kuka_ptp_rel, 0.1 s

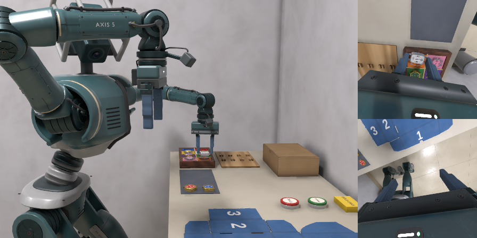R joints 7 127 18 118 134 -93 32, 306 -326 1113, 0 0 -100, 0 -100 0, 110. L joints 91 75 -96 115 89 -86 -50, 391 342 873, -1 -1 -100, -100 1 1, 43. Torso joints 328. Base. Camera 463 -1136 1246, -12 98 -16, 99 12 -1

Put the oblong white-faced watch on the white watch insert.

L: PTP_REL {A1 -0.39, A2 2.81, A3 0.47, A4 -1.69, A5 0.00, A6 -0.15, A7 -3.20}
L: GRIP(37.6)
